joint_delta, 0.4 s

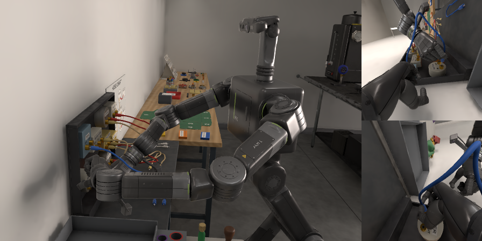R joints 65 11 -82 80 23 -46 -6, 595 73 927, 69 -18 -70, 26 97 0, 0, tips 17 36 106, 19 55 108, 7 45 63, -10 43 56, -22 42 51. L joints 65 33 -56 49 138 -65 -146, 653 157 1025, 69 -55 -46, 50 83 -25, 13, tips 17 -27 107, 17 -67 108, 6 -43 74, -10 -40 66, -21 -39 60. Torso joints 347. Base. Camera 586 1119 1513, -23 -93 -29, -97 22 4

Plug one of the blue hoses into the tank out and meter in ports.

R501501500499495501499500t501508496i501492495m500500500r500500500l500500500 L500500500500500500500501t500500500i500500500m500500500r500500500l501500499 B500500500
